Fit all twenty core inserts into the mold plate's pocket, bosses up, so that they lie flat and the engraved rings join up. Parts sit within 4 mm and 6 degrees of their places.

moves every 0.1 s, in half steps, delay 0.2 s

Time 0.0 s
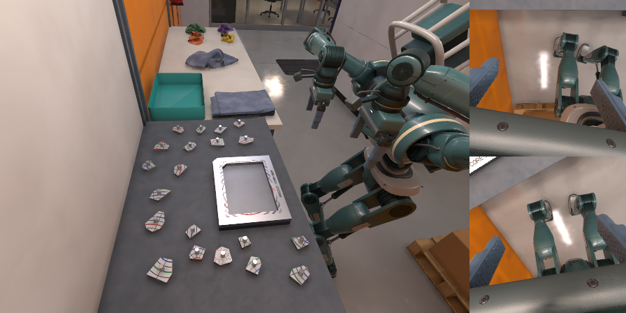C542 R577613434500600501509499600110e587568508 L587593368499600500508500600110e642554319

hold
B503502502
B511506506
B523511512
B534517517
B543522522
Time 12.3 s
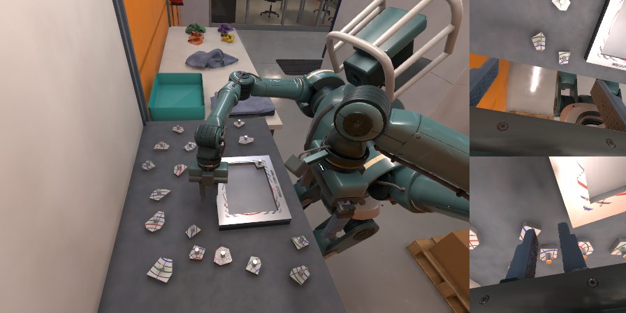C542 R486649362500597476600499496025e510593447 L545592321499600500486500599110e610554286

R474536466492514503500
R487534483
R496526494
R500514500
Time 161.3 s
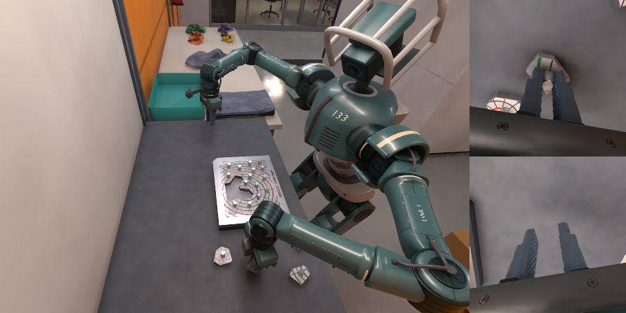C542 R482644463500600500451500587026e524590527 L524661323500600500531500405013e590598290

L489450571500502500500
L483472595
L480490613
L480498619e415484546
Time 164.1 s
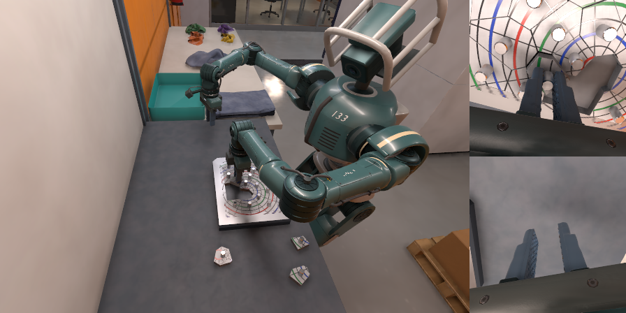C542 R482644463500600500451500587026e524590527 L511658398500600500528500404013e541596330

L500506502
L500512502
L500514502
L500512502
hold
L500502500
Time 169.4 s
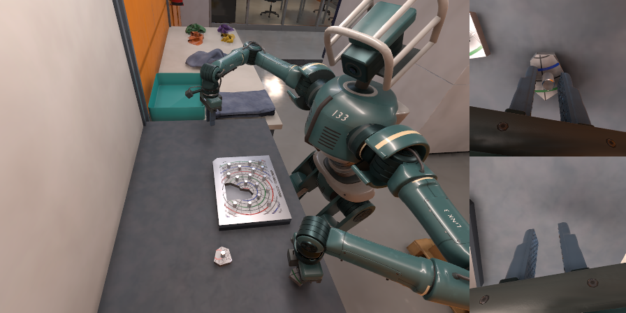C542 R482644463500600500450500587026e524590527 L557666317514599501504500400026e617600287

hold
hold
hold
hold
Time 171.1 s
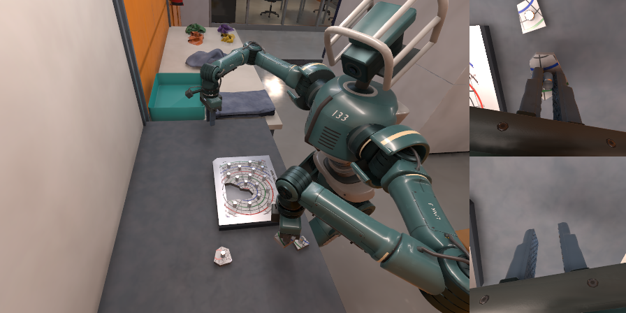C542 R482644463500600500451500587026e524590527 L543647337514599498484500401013e595594288

L429500601502530500500e385484566
L429500601500530502500
L427498601500530502500
L427498599502528502500
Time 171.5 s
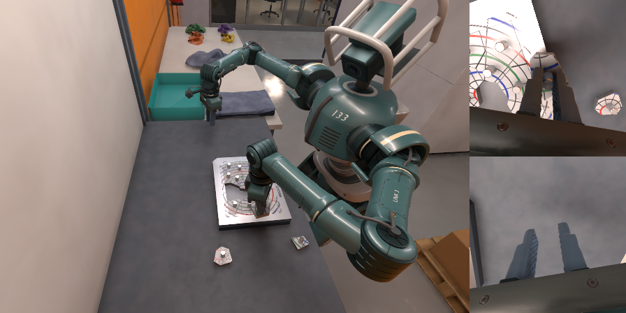C542 R482644463500600500451500587026e524590527 L527647359513599495462500408013e568591300

L434500592502528502500
L442500580500524502500
L454502561500518502500
L469510538502512500500
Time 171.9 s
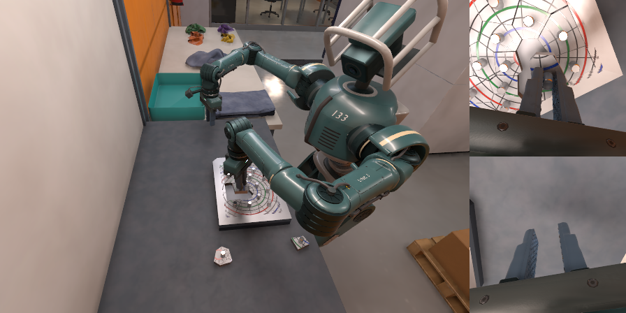C542 R482644463500600500451500587026e524590527 L512646381512599492443500418013e548591320

L483522519502508500500
L493532508
L498532502
L500526498
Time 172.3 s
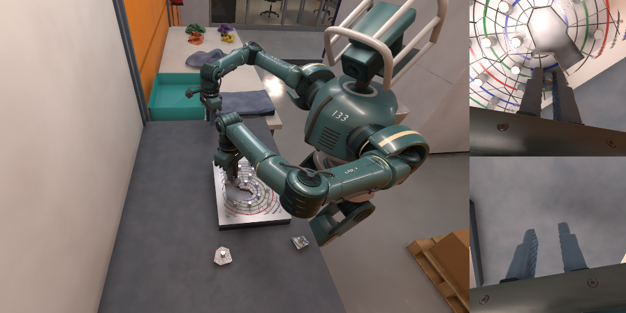C542 R482644463500600500450500587026e524590527 L506650388511599491436500423013e541593331

L500516498
hold
hold
hold
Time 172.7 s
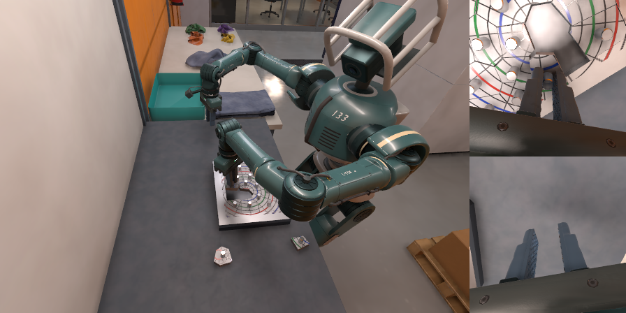C542 R482644463500600500450500587026e524590527 L506655388511599491436500423013e541596331

L502502500
L504508500
L504512500
L500512500
L500514502
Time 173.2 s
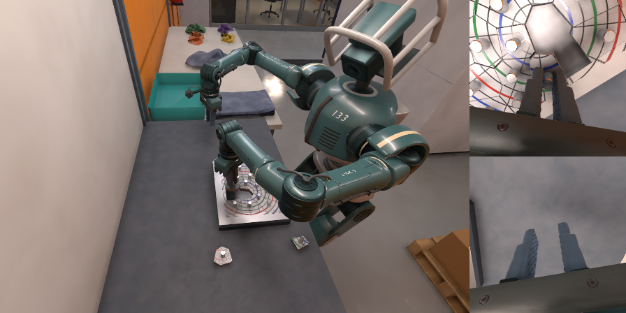C542 R482644463500600500451500587026e524590527 L506657388511599491436500423013e541596331

L500514504
L498512502
L498510502
L500506502
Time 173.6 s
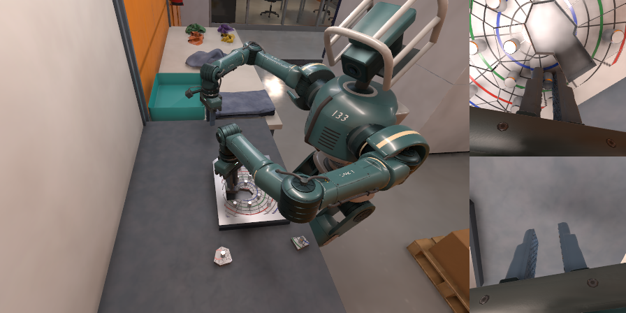C542 R482644463500600500451500587026e524590527 L506660389511599491436500423013e541598331

hold
hold
L500500500500500500513
hold
hold
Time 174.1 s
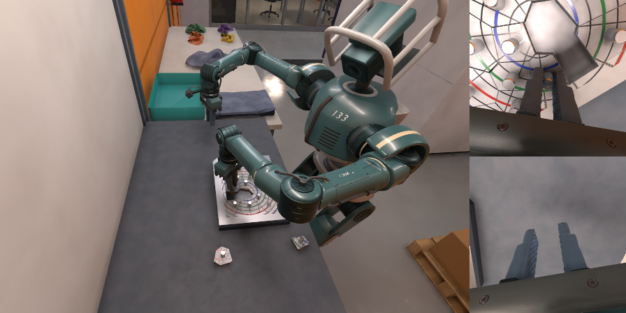C542 R482644463500600500451500587026e524590527 L506661389511599491436500423013e541599332

hold
hold
hold
L500488500
L500472500
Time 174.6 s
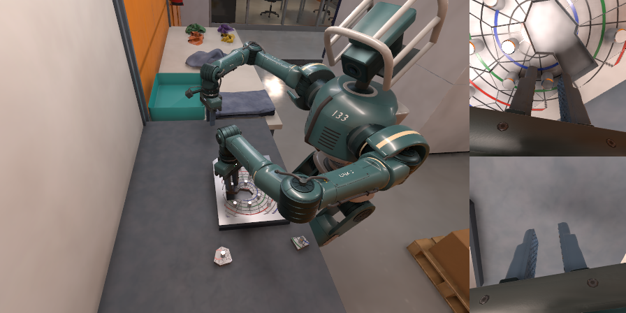C542 R482644463500600500451500587026e524590527 L506661389511599491436500423026e541599332

L504458496500498500500
L511452489500494500500
L526458476500488498500
L543470461498480498500
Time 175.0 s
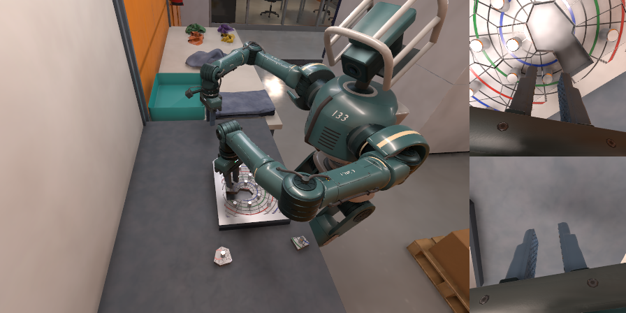C542 R482644463500600500451500587026e524590527 L507656389511599491437500423026e541596331

L564486444498472496500e540486437
L581496433498464496500e555490424
L589500424496460494500
L592500422496458494500
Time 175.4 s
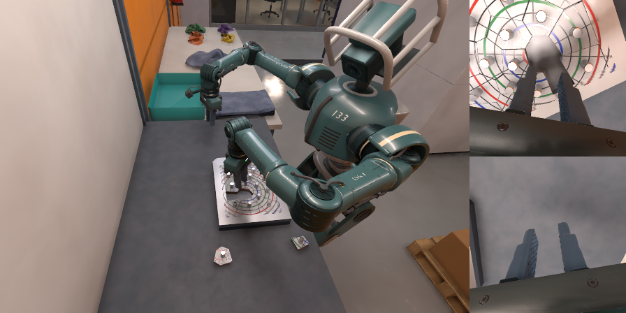C542 R482644463500600499450500587026e524590527 L516649381513599492449500414026e547592321

L592500422498458494500
L592500422498460494500
L594500422498458494500
L589502424498460494500
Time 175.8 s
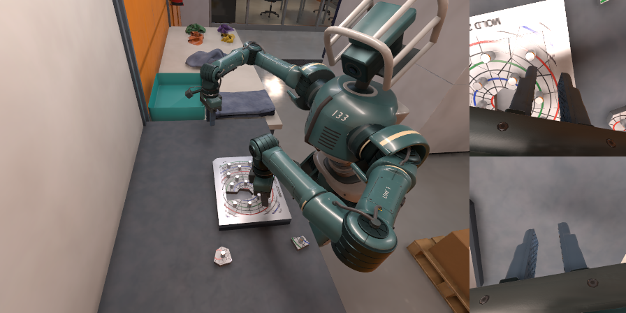C542 R482644463500600499450500587026e524590527 L536649364518598496478500403026e565592302

L577510433500466494500
L564520444500470494500
L545530463500480496500
L528536478500488496500
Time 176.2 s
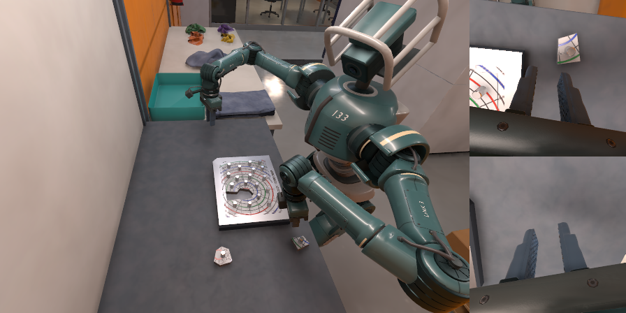C542 R482644463500600499450500587026e524590527 L555650348522598502507501400026e591595289

L513530491
L502522496
L500512500
hold
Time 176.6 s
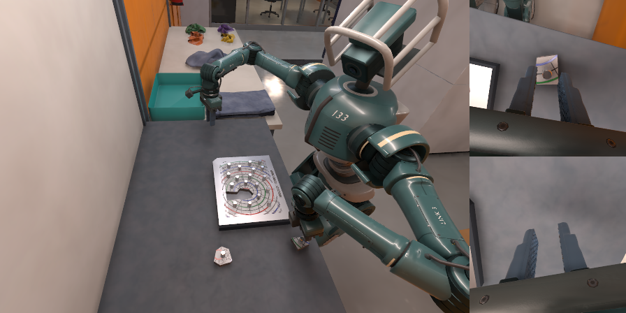C542 R482644463500600500451500587026e524590527 L562657342524597505518501402026e602598287

hold
hold
L498512498
L496524498
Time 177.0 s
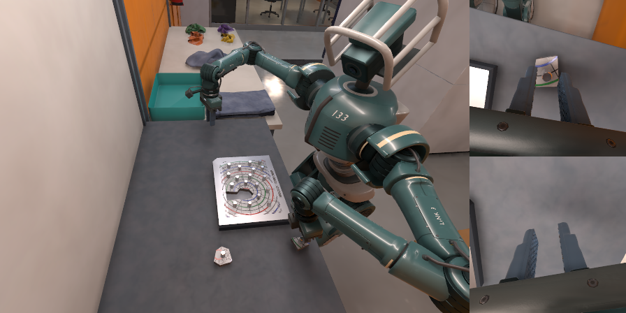C542 R482644463500600500451500587026e524590527 L562658342524597505518500402026e602599287

L498530500
L500528500e496500498
L500522500
L498512500
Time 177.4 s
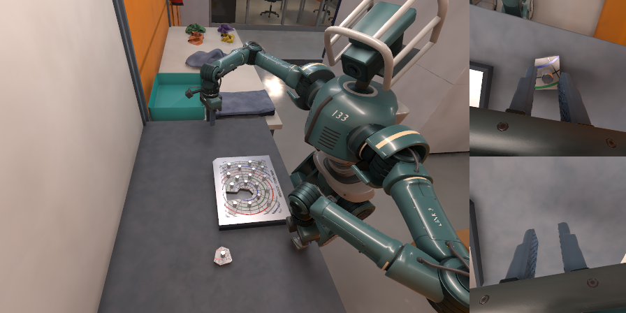C542 R482644463500600500450500587026e524590527 L562663342524597505518500402026e601600287

L500506500
hold
hold
L500500500500500500474
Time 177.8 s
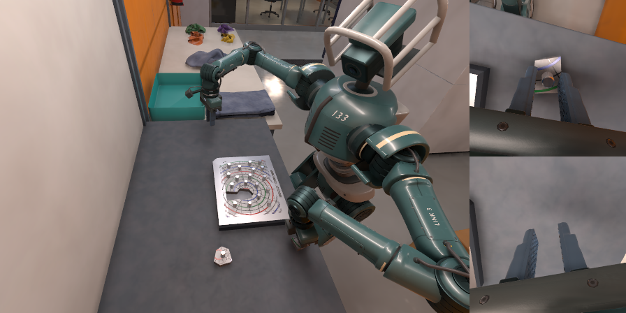C542 R482644463500600500450500587026e524590527 L562666342524597505518500402026e601600287

hold
hold
hold
hold
hold
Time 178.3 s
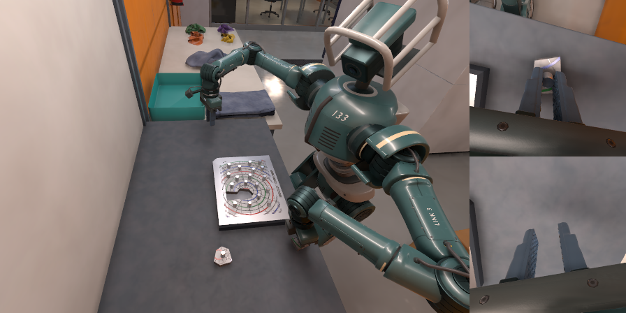C542 R482644463500600500450500587026e524590527 L562666342524597505518500402013e601600287

L500498500
L500488500
L500472500
L498452502
L494438504
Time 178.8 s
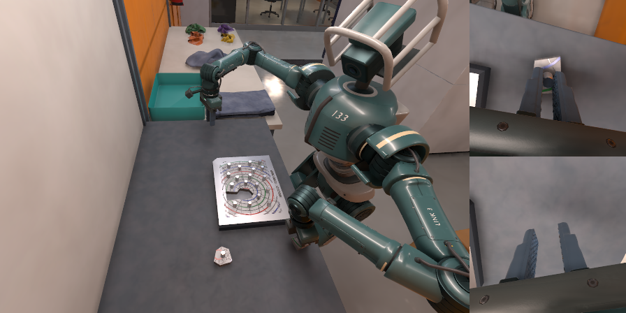C542 R482644463500600500450500587026e524590527 L562664342524597505518500402013e601600287

L481434513498502500500
L464440526498504500500
L443458540500506500500
L424474553500510500500
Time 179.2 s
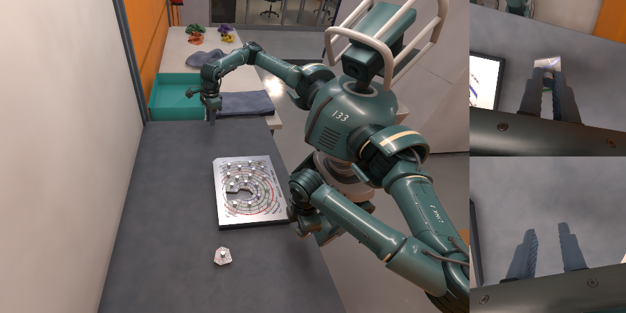C542 R482644463500600500451500587026e524590527 L559651344524597504517500401013e599596288

L414488560500512500500e389480544
L407496566500512500500e392484553
L403500567502512502500e397494563
L403502567502512502500e405496572
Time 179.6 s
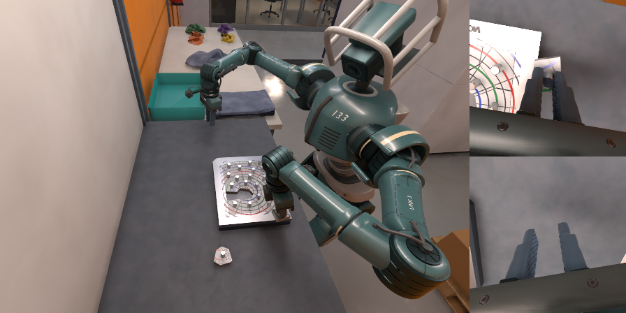C542 R482644463500600500451500587026e524590527 L541646356525597502509499400013e577592295

L403500565500512502500
L407500564500512502500
L420500557500510502500
L435502544500508502500
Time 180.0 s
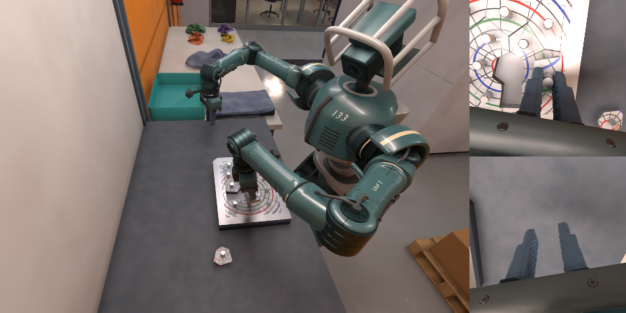C542 R482644463500600500451500587026e524590527 L520646371524597500500500400013e556591311

L456510529
L475520514500502500500
L490530505500502500500
L496534500
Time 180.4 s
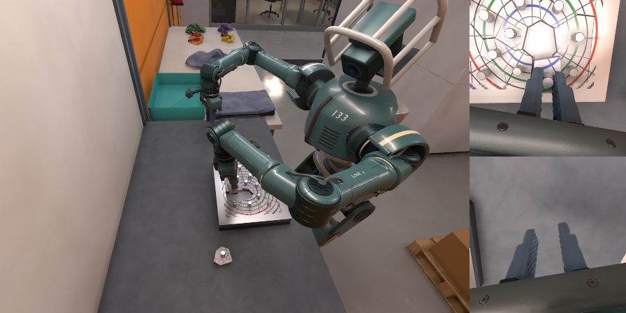C542 R482644463500600500450500587026e524590527 L508647380524597498495500400013e545592324

L500528498
L500520500
L500510500
hold
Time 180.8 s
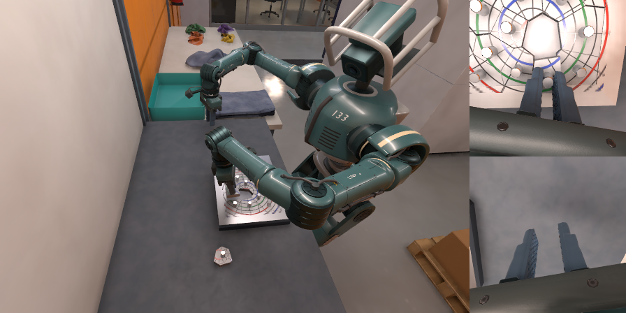C542 R482644463500600500450500587026e524590527 L507654380524597498494500400013e544595326

hold
hold
L502502502
L502508502500502500500
L502510500
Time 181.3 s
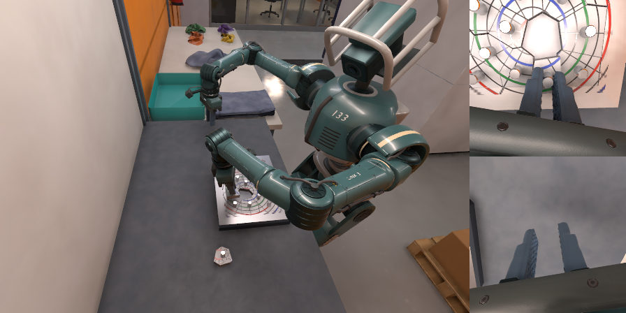C542 R482644463500600500451500587026e524590527 L507655380524597498494500400013e544596326

L500510500
hold
hold
hold
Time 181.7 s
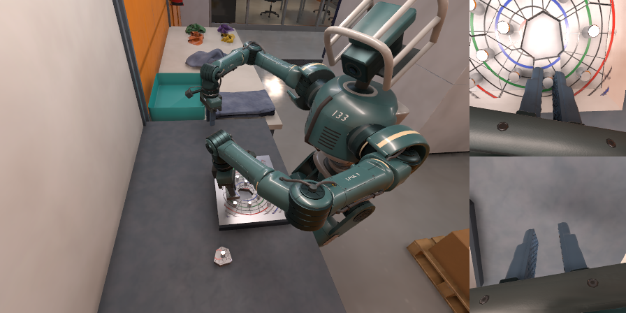C542 R482644463500600500451500587026e524590527 L507657380524597498493500400013e544597326

L500506500
L500514500
L500516500
L498512500
hold
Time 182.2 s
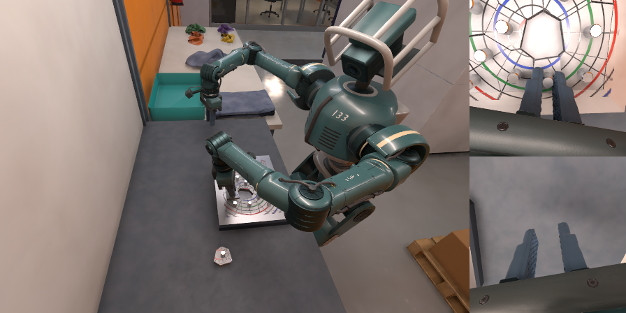C542 R482644463500600500451500587026e524590527 L507659380524597498493499400013e544598326

hold
L500502500500500502513
hold
L500500498500500500500
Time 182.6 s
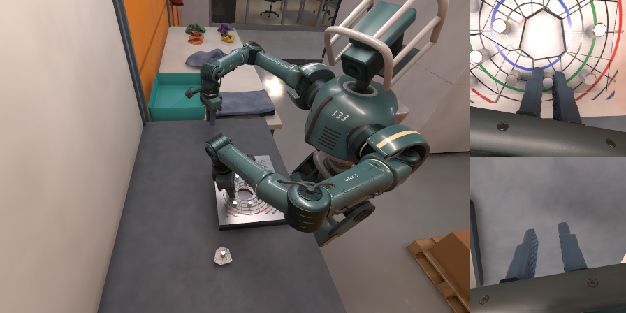C542 R482644463500600500451500587026e524590527 L507661380524597498493500400013e543599326

hold
L500500500
hold
hold
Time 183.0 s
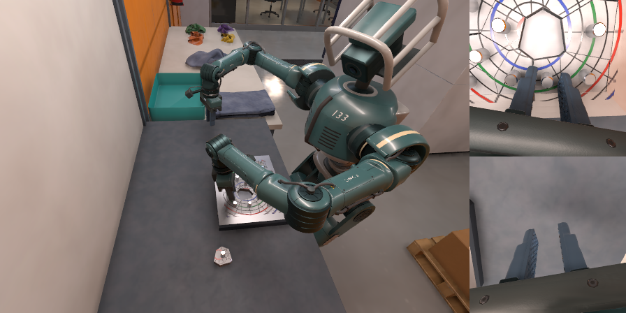C542 R482644463500600500451500587026e524590527 L507661380524597498493500400026e544599326

L500486500
L500468498
L499454492
L499450482500500502500
L495460460502500506500
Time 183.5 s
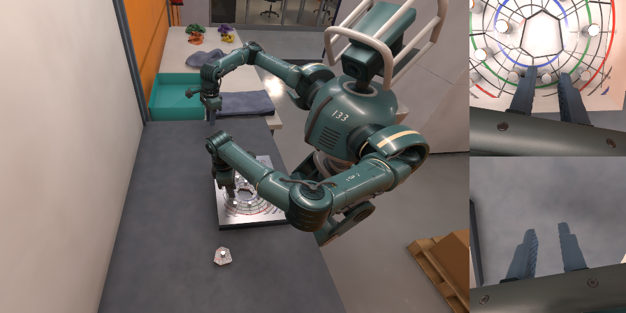C542 R482644463500600500451500587026e524590527 L507656379524597498493500400026e544597326

L493476431501500508500
L489490405501502512500
L486498387501502516500
L486502377501502516500
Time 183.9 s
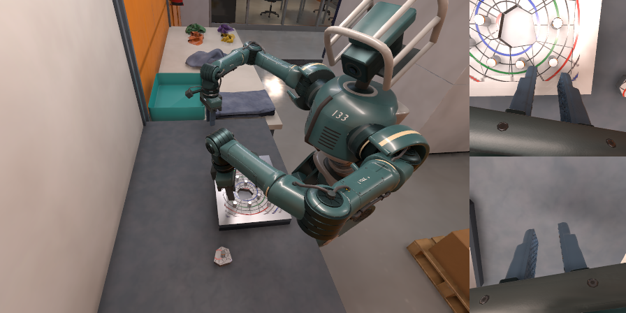C542 R482644463500600500450500587026e524590527 L506649368519598499493500400026e548593319

L486504377501502516500e568498439
L488510389501500516500
L489518405501500514500
L491530433501500508500
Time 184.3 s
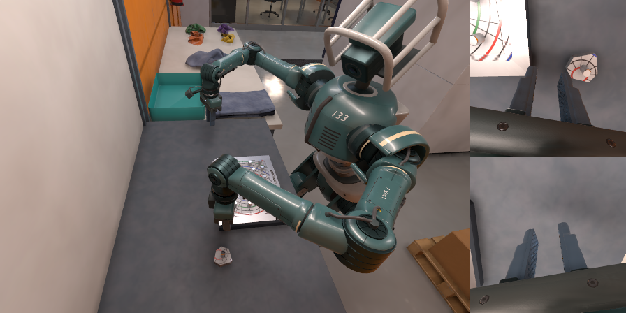C542 R482644463500600500450500587026e524590527 L503649341506600500492500400026e562593305

L495536460500500506500
L497532484
L500524496
L500514500500500500500
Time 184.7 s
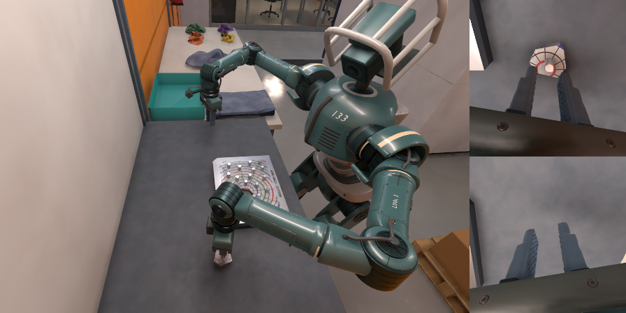C542 R482644463500600500451500587026e524590527 L502656328500600500492500400026e570596299

hold
hold
L500512500
L498524500
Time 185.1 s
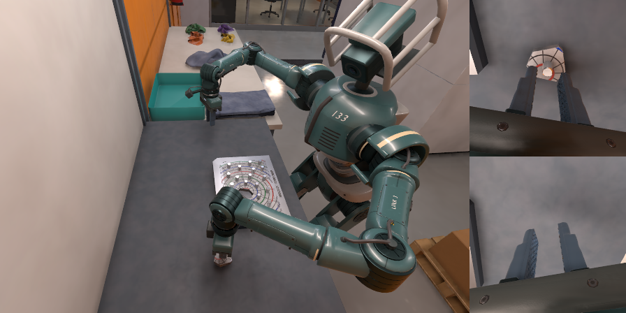C542 R482644463500600500451500587026e524590527 L501658328500600500492500400026e570597298

L500532500
L500532500
L500524500
L500514500
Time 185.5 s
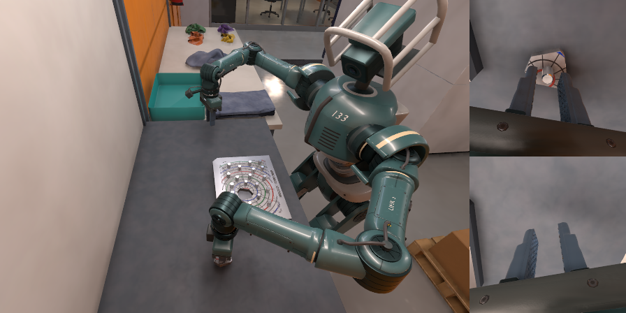C542 R482644463500600500450500587026e524590527 L501664328500600500492500400026e570599299

hold
hold
hold
L500500500500500500474
hold
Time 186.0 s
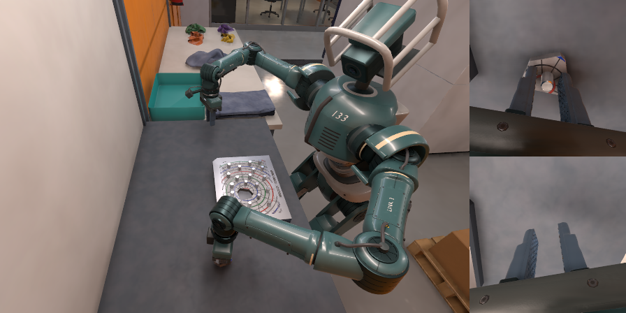C542 R482644463500600500450500587026e524590527 L501666328500600500492500400026e569601299

hold
hold
hold
hold
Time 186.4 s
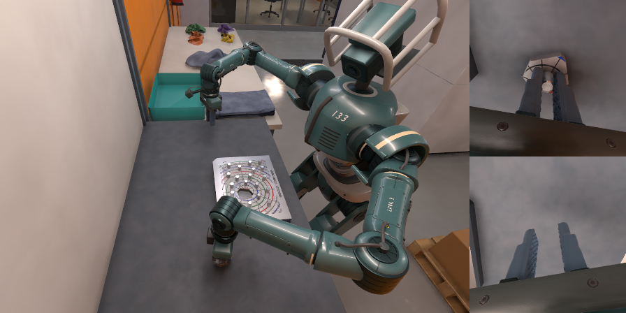C542 R482644463500600500450500587026e524590527 L501666328500600500492500400013e569601299

L500492500
L500478500
L498456502500502500500
L500438504500504500500
L505430516500514500500
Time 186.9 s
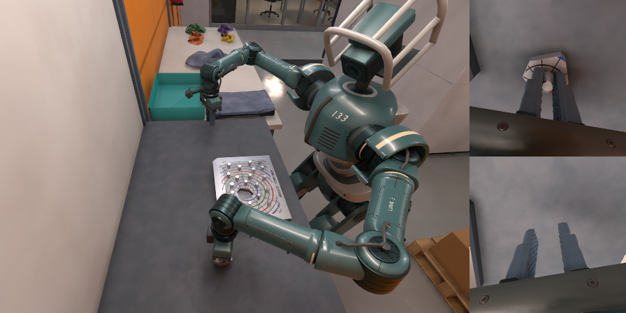C542 R482644463500600500451500587026e524590527 L501663328500600500492500400013e570600299

L511432537500530500500
L520448562500550500500e491472507
L526470584500570500500
L531488598500584500500
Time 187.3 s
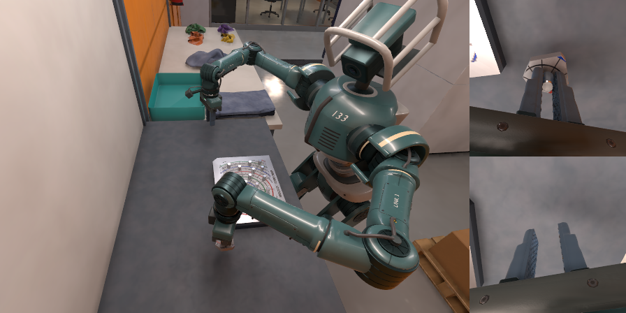C542 R482644463500600500451500587026e524590527 L503649334500600500475500403013e570595299

L533494607500590500500
L534496611502594500500
L536498611502594500500
L533498603502586500500e457494539
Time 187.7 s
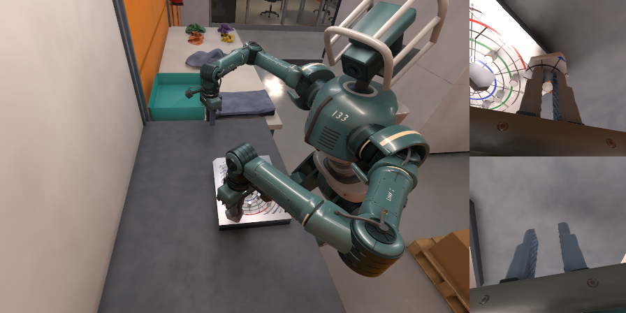C542 R482644463500600500451500587026e524590527 L510647356499600500421500438013e564592303

L528498588500574500500
L521504568500558500500
L515512547500540498500
L508522525502520498500
